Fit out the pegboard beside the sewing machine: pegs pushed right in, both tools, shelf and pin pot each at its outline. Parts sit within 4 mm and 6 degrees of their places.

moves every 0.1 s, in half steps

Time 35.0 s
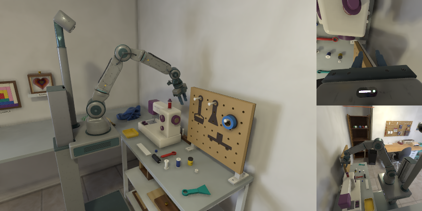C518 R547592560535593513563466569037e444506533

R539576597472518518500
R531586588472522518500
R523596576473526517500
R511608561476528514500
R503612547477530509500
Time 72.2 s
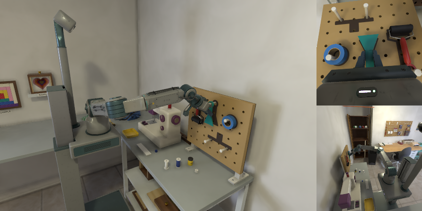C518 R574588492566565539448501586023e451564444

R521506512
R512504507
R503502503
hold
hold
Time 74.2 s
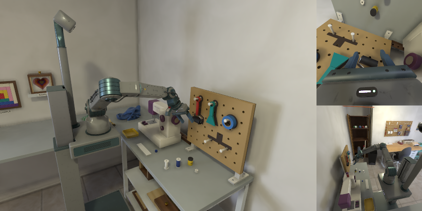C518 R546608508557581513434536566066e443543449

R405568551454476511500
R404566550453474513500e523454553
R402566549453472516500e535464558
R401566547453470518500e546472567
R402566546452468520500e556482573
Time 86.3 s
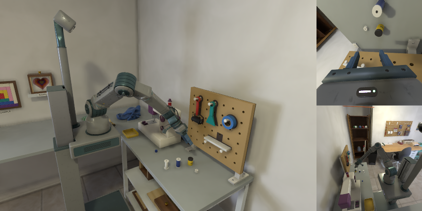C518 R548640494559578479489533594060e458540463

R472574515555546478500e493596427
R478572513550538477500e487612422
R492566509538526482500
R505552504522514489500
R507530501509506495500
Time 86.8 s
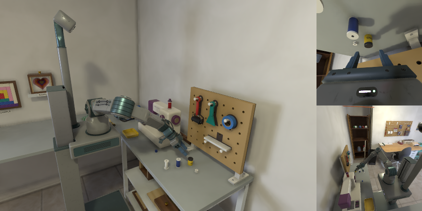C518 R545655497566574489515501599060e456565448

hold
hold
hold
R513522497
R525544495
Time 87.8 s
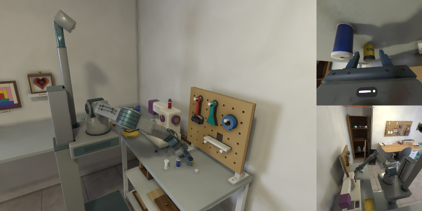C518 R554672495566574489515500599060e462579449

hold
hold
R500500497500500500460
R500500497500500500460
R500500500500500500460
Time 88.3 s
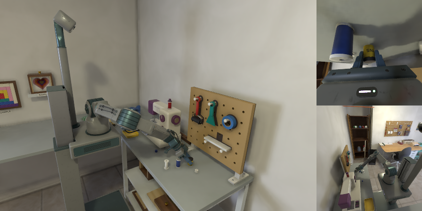C518 R554672495566574490515500599033e463580450

R499500502500500500490
R500500500500500500490
R500500500500500500490
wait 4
R501474498499498502500
R504446495497494503500
R510420485494480508500
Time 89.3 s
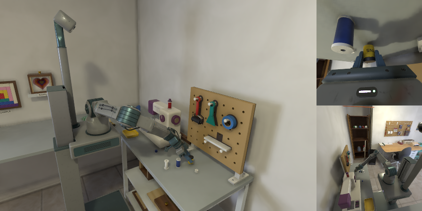C518 R554667494566574490514501599033e462575450

R515410476490464512500
R523402467487456510500
R525402464485458506500
R526404462486464498500
R529404462488472495500e478418542
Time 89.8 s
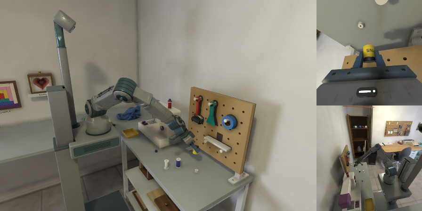C518 R559643486562578502480513597033e458543460

R532410464492482494500
R537418468499490494500
R546430476508492496500
R556436479516490500500
R566448487520486501500
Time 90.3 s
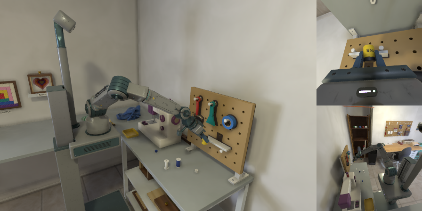C518 R568624479565576509471513595033e453546455

R568464497520482501500
R559486507516484500500
R547502516510490501500
R525506513
hold
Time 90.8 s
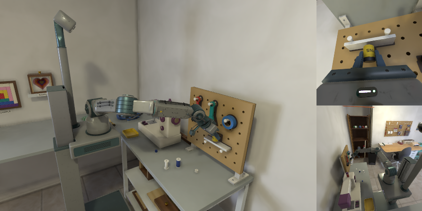C518 R583619480561574527460500592033e461564452

R500500500
hold
R502502501
R509508508500500497500
R517516514501500496500e515522504
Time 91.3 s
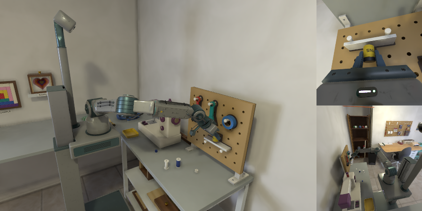C518 R584619480562574527460500592033e461564452

R515522513
R508520506501500498500
R502510501
hold
hold
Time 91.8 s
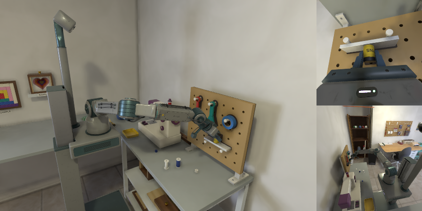C518 R586623482563573527460500592033e463568453

R500502500500500500517
hold
hold
hold
R497498500
R485488493
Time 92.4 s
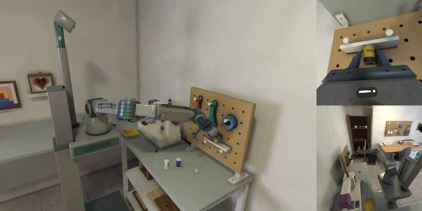C518 R586623482563573527460500592050e463568453

R467474483500500500520
R445458470
R428452461
R422454456e421462458
R425460459e421472460
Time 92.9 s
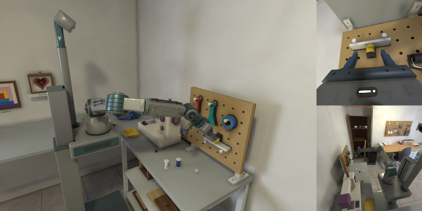C518 R572614474563573527460500592070e449559445

R440470466e439482470
R460480477
R479490488
hold
hold
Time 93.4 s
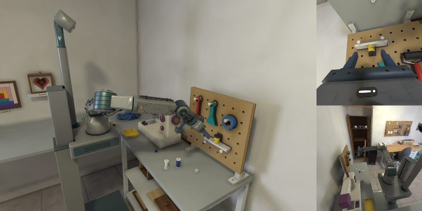C518 R562609469563573527460500592070e439555440

hold
hold
hold
hold
hold
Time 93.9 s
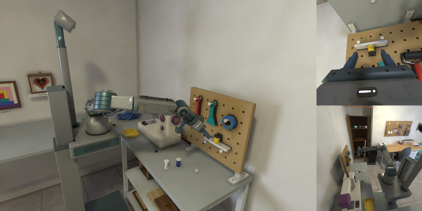C518 R562609469563573527460500592070e439556440

hold
hold
hold
hold
hold
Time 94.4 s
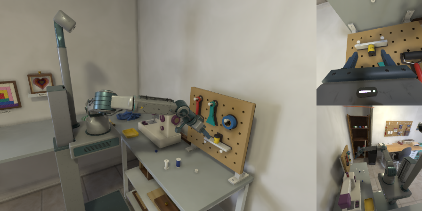C518 R562609469563573527460500592070e439556440

done
